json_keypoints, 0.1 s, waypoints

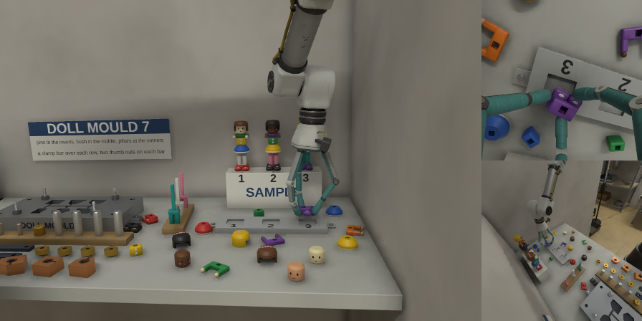R 309 -664 41, 5 6 -100, 49 87 8, 31, tips 0 -21 198, 20 11 199, -19 10 199. Base. Camera -541 -339 344, 96 -20 -20, -21 -98 -3
{"arm": {"points": [303.6, -672.1, 160.8, 296.5, -686.3, 39.2, 321.6, -642.3, 43.2], "thumb": [0.0, -21.3, 198.5], "index": [20.0, 11.1, 199.5], "middle": [-18.7, 10.2, 199.1]}, "base": [0.0, 0.0, 0.000]}

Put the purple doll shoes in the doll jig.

{"arm": {"points": [292.3, -678.9, 157.9, 290.8, -686.4, 36.8, 302.4, -652.5, 39.9], "thumb": [0.0, -17.2, 197.4], "index": [11.0, 7.6, 197.2], "middle": [-10.0, 5.3, 196.9]}, "base": [0.0, 0.1, 0.000]}
